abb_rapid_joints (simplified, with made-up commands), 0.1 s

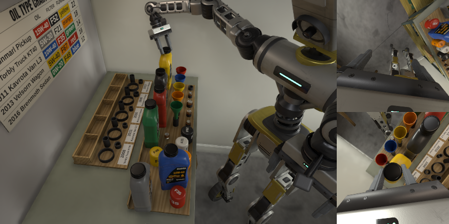R joints 53 105 -71 58 -57 106 -146, 171 -635 251, -9 49 -87, 98 18 0, 46. L joints 108 59 -83 124 -69 103 -112, 333 216 354, 0 0 -100, 0 -100 0, 110. Torso joints 482. Base. Camera 690 278 812, -36 -62 -69, -86 50 0
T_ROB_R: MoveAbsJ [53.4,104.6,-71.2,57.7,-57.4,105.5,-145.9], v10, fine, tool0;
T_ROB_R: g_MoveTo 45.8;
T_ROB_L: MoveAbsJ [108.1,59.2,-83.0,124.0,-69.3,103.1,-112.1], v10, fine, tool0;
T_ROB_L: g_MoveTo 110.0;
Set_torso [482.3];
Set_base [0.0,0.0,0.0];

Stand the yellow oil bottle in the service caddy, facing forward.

T_ROB_R: MoveAbsJ [53.9,105.0,-67.2,56.2,-55.6,107.3,-136.9], v200, fine, tool0;
T_ROB_R: g_MoveTo 35.5;
T_ROB_L: MoveAbsJ [108.0,59.4,-83.0,124.1,-69.3,103.0,-112.3], v10, fine, tool0;
